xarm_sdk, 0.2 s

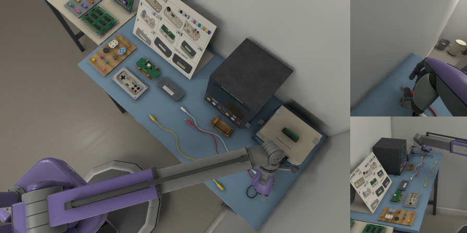R 608 -564 39, 19 -41 -89, -98 -18 -12, 8, tips 18 28 104, 18 67 105, 7 36 87, -9 31 78, -18 32 70. Base. Camera 370 -277 1056, 22 21 -95, 64 -77 -2
arm.set_servo_cartesian([608.3, -564.1, 38.6, -172.1, -25.4, -83.2])
arm.set_gripper_position(74)
arm.move_thumb(17.7, 28.3, 103.9)
arm.move_index(17.7, 67.0, 105.3)
arm.move_middle(6.7, 36.0, 86.9)
arm.move_ring(-8.8, 31.5, 78.4)
arm.move_little(-18.1, 32.0, 70.1)
base.move(0.0, 0.0, 0.0)

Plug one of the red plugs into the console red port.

arm.set_servo_cartesian([608.9, -554.5, 14.6, -172.2, -25.6, -83.2])
arm.move_thumb(18.0, 28.4, 103.9)
arm.move_middle(6.6, 36.1, 87.0)
arm.move_ring(-9.1, 30.8, 77.4)
arm.move_little(-17.9, 32.3, 70.8)
base.move(0.2, -0.1, 0.0)
